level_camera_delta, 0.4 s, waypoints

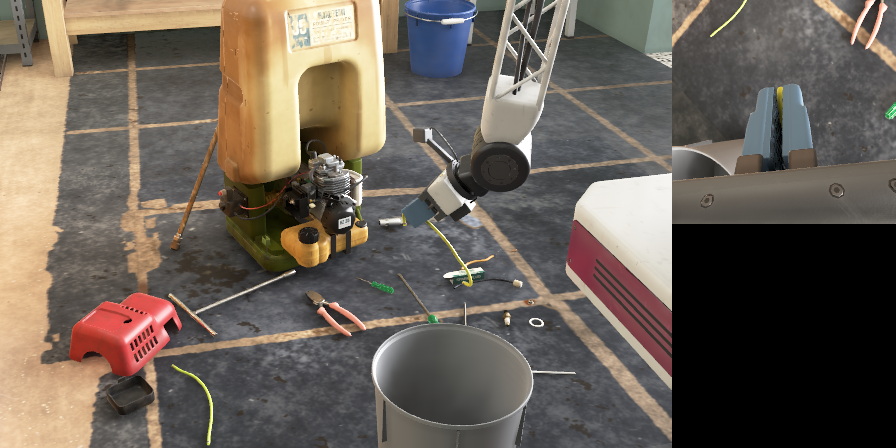R 132 643 1202, -66 70 26, 41 5 91, 4. Camera 1047, 0 48 88, 100 0 0

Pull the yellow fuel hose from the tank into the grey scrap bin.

R497496352487496499496
